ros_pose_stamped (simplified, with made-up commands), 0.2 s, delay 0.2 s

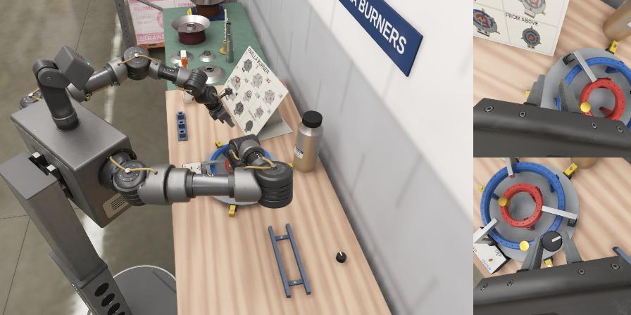R 506 -313 1076, 48 16 -86, 32 -95 0, 34. L 698 -48 1068, 45 -22 -87, -44 -90 0, 27. Base. Camera -252 -913 2138, 53 46 -71, 65 -76 -1
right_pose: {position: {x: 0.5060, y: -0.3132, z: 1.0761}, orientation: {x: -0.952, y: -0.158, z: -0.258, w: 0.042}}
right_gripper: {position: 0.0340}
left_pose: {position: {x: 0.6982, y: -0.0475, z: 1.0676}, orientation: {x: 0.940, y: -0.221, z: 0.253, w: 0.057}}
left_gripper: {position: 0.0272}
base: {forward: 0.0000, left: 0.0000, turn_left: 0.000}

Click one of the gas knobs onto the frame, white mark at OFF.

right_pose: {position: {x: 0.4897, y: -0.2022, z: 1.0850}, orientation: {x: -0.945, y: -0.201, z: -0.253, w: 0.053}}
right_gripper: {position: 0.0001}
left_pose: {position: {x: 0.6982, y: -0.0475, z: 1.0676}, orientation: {x: 0.940, y: -0.221, z: 0.253, w: 0.058}}
base: {forward: 0.0000, left: 0.0000, turn_left: -0.001}
